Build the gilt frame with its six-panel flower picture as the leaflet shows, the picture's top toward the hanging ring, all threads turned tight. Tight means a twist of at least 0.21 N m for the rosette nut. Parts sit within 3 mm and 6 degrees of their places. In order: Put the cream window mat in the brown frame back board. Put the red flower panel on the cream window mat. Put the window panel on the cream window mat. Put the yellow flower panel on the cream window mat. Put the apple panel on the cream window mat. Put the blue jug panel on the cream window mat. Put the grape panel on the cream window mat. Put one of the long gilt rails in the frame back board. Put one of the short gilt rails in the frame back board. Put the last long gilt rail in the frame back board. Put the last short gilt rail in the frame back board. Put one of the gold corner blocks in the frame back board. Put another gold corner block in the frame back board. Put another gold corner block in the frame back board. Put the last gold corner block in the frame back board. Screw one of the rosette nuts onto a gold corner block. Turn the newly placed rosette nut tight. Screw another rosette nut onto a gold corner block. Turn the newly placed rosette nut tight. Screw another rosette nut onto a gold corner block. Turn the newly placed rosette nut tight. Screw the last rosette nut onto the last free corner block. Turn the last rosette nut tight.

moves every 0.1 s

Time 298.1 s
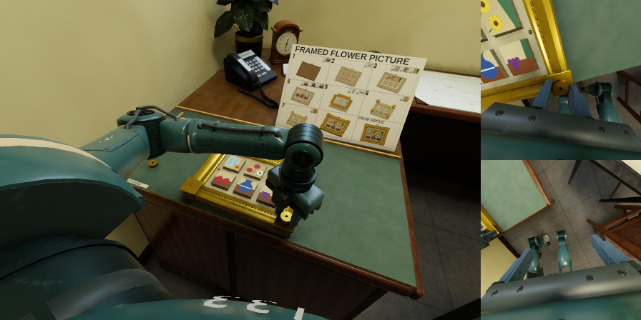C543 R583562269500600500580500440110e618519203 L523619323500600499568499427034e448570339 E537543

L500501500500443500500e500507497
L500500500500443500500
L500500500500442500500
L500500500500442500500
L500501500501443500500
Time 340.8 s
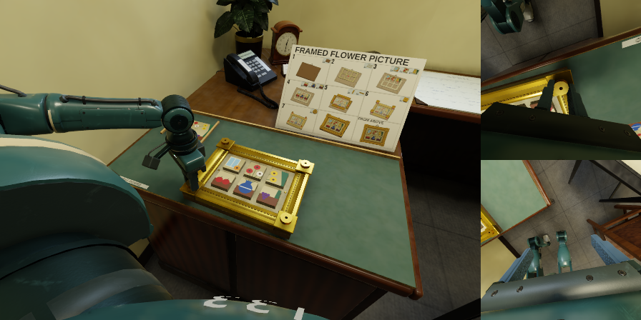C543 R583563269500600500580500440110e618519203 L464620350501600500441501581025e396548320 E537543

L499500498500481500509
L499500499500465500500
L500500500500451500500
L500500500500444500500
L500500500500443500500
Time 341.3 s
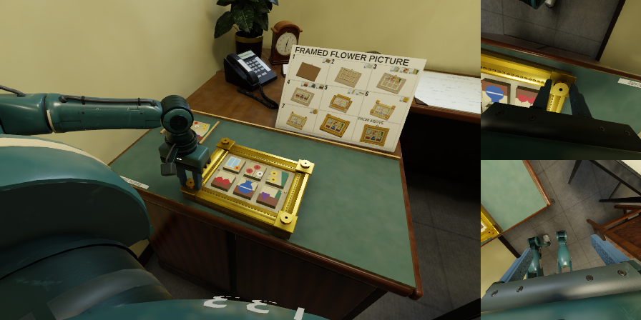C543 R583563269500600500580500440110e618519203 L464620350501600500404501528034e396547320 E537543

L500500500500442500500
L500500500500442500500
L500500500500442500500
L500500500500443500500
L500500500500443500500
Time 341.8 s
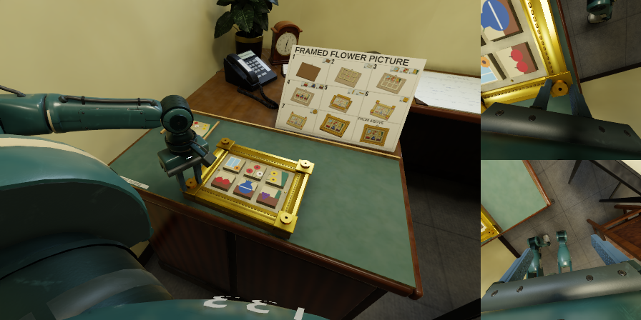C543 R583563269500600500580500440110e618519203 L464620350501600499427501432034e396548320 E537543

L500500500500442500500
L500500500500442500500
L500500500500442500500
L501500500500443500500e500497502
L500500500500443500500
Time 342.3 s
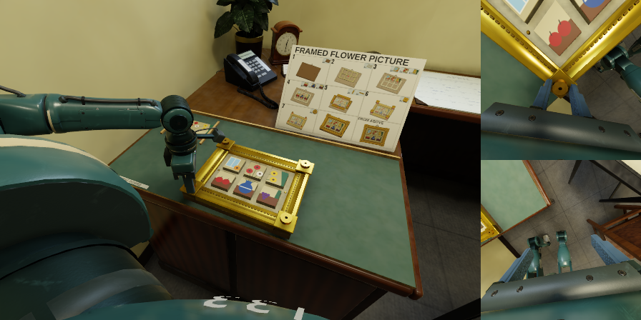C543 R583563269500600500580500440110e618519203 L464621350501600499520499402034e396547320 E537543

L500500501501442500500
L499501500500442500500
L500500500500443500500
L500500500500442500500
L500500500500442500500
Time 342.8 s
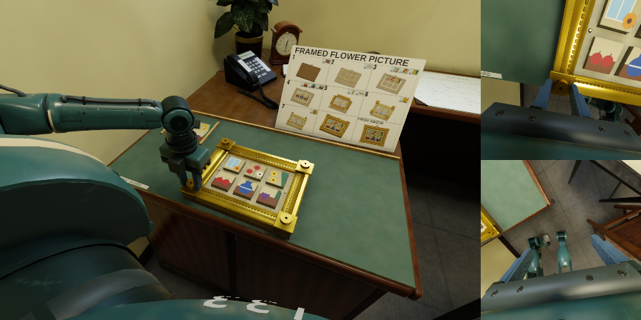C543 R583563269500600500580500440110e618519203 L464621350501600500595499467034e396547320 E537543

L500500500500443500500
L500500500500443500500
L501500500500442500500
L500500500501442500500
L500500500501442500500
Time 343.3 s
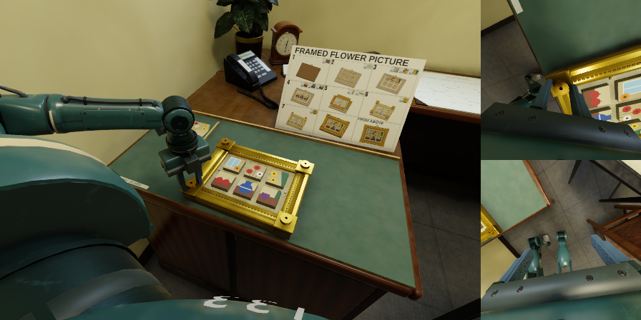C543 R583563269500600500580500440110e618519203 L464621350501600499577500564034e396548320 E537543

L500500500500443500500
L500500500500448499466
L500500500500473500500
L500499500500503500500
L500500500500530500500
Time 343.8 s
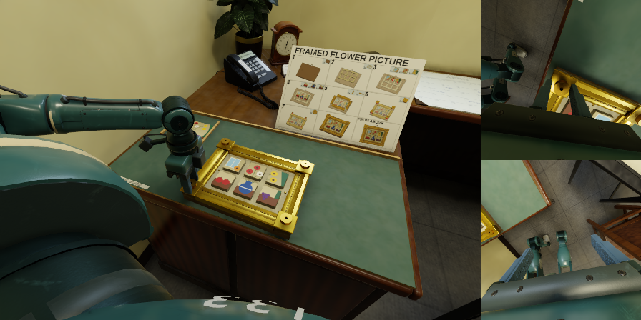C543 R583563269500600500580500440110e618519203 L464621350501600499527501596034e396548320 E537543

L500500500500545500500
L500500500500552500500
L500500499500553500500
L500500499500553500500
L500500499499553500500
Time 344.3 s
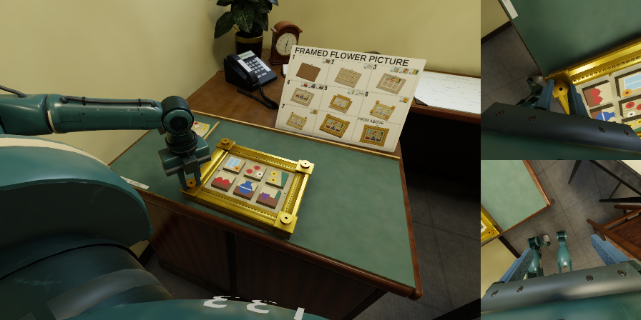C543 R583563269500600500580500440110e618519203 L464621350501600500591499541027e396548320 E537543

L500500499499553500500
L500500499499553500500
L500500499500554501500
L500500499500554501500
L500500499500553501500
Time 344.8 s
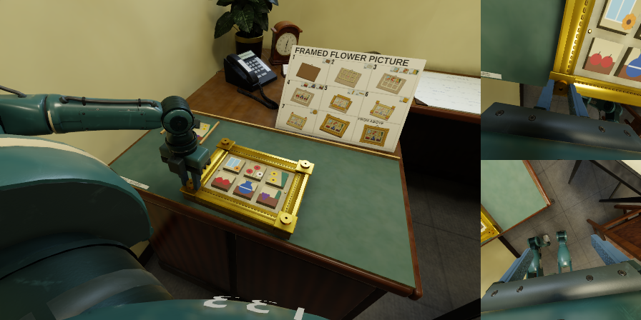C543 R583563269500600500580500440110e618519203 L464621350501600500586499449027e396548320 E537543

L500500499499553501500
L500500499499553501500
L500500499500553500500
L500500499500553500500
L500500499500554500500
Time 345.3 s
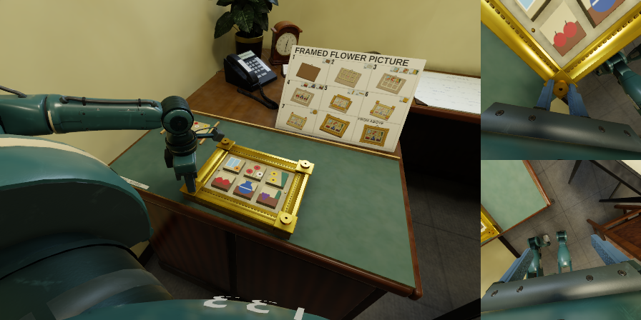C543 R583563269500600500580500440110e618519203 L464621350501600500509500400027e396548320 E537543

L500500499500554500500
L500499499500553500500
L500499499500553501500
L500499499500553501500
L500499499499549500500
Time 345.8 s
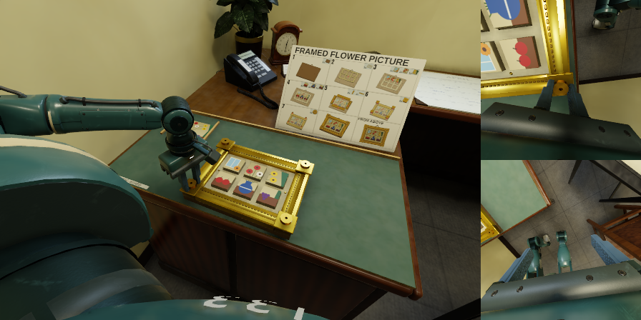C543 R583563269500600500580500440110e618519203 L464621350501600500424501435027e396548320 E537543

L500499499499545500500
L500499499500542500500
L500499499500542501500
L500499499500542501500
L500499499500542500500
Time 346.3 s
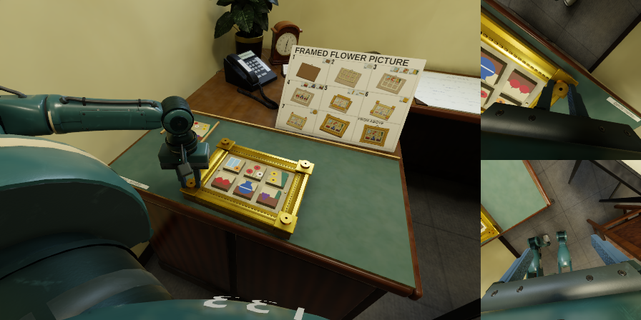C543 R583563269500600500580500440110e618519203 L464621350501600500400501506027e396548320 E537543

L500499499499542500500
L500499499499540500500
L500499500500526500500
hold
hold
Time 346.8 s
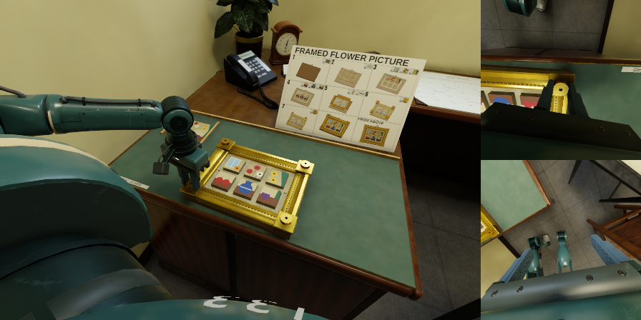C543 R583563269500600500580500440110e618519203 L464621350501600499417501555026e396548320 E537543

L501500500500500500500
hold
L501500500500500500510
hold
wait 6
L499501500
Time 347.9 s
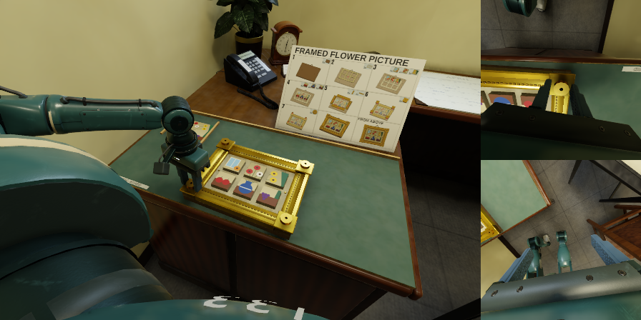C543 R583563269500600500580500440110e618519203 L464621350501600499417501556036e396548320 E537543

hold
hold
hold
L500490500
L500479500500500500540
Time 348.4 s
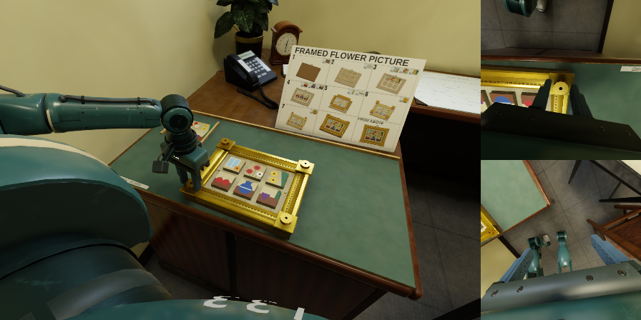C543 R583563269500600500580500440110e618519203 L464618350501600499417501556036e396548320 E537543

L500469500500500500540
L500463499500500500539
L500459499
L500459499
L500462498
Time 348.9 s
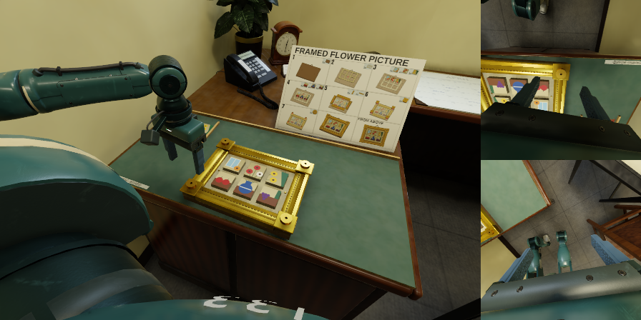C543 R583563269500600500580500440110e618519203 L463599350501600500417501556080e394542318 E537543

L500466498
L500474498
L500482499
L500491499
L500497500
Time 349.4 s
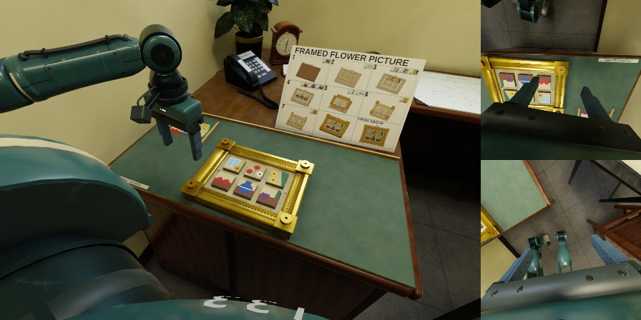C543 R583563269500600500580500440110e618519203 L463589349501600500417501556080e394542318 E537543

hold
hold
hold
hold
hold
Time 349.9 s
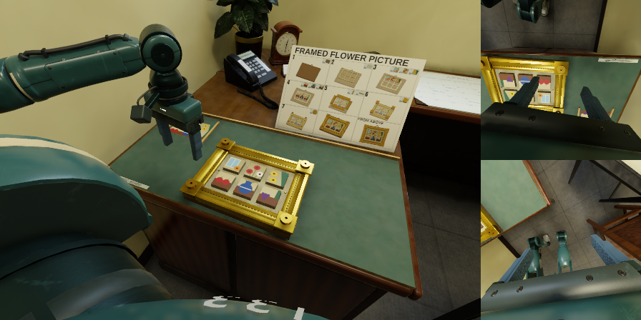C543 R583563269500600500580500440110e618519203 L463588349501600499417501556080e394542318 E537543

hold
hold
hold
hold
hold
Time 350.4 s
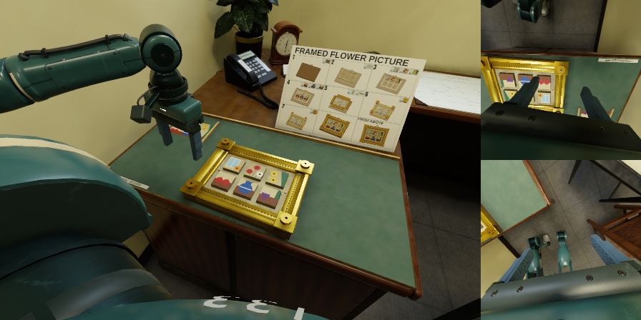C543 R583563269500600500580500440110e618519203 L463588349501600499417501556080e394542318 E537543

done
